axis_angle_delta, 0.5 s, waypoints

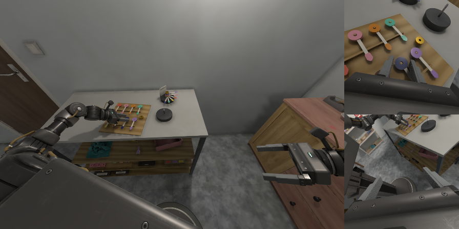R 381 -202 247, -6 83 -56, 97 -9 -24, 110. L 524 532 31, 63 -38 -67, -52 -85 0, 43. Camera 125 29 630, 65 25 -72, 36 -93 0

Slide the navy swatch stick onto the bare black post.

right position: 0.0 0.0 0.0
left position: 0.0 0.0 0.0; rotation: 0.90 0.43 -0.05 0.2; gripper: 3.0
